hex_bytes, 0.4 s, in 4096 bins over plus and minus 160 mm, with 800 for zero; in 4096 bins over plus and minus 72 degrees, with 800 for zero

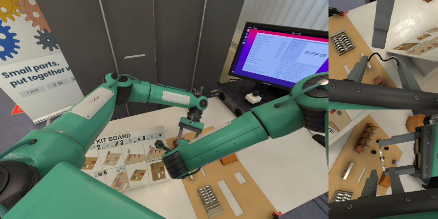R 98 570 331, 30 71 63, 29 -70 66, 24. L 101 597 376, -29 71 -64, -91 0 42, 62. Base. Camera 1568, 0 70 72, 100 0 0

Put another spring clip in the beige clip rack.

7FD80C8B78037FC7FCC7980080080080080080077E800800800
